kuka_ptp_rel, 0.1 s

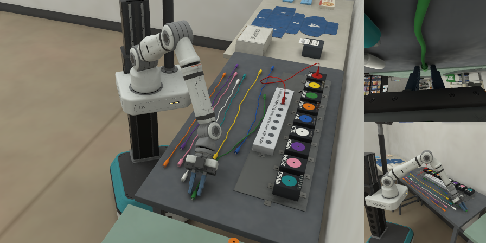R joints -13 50 95 -101 37 -44, 772 35 17, 68 -44 -58, 54 84 0, 21. Torso joints 479. Base. Camera 1651 -252 994, -78 21 -59, 26 96 0

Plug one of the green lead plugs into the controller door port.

GRIP(0.5)
